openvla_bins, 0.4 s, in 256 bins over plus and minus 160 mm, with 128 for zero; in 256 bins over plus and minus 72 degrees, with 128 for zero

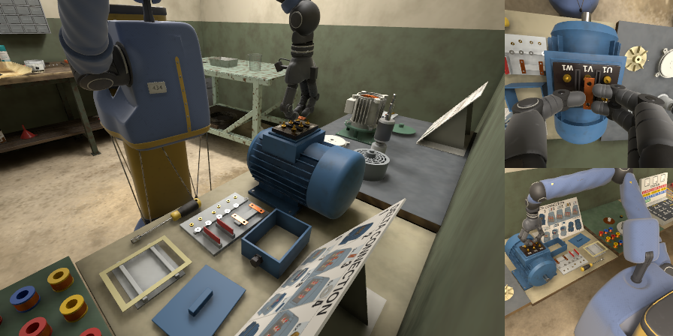R 142 -160 776, 4 82 57, 68 -45 59, 9, tips 0 -17 159, 15 14 160, -15 15 160. Camera 534, 2 -86 -51

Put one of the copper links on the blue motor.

128 133 131 128 128 128 0 128 128 128 128 128 128 128 128 128
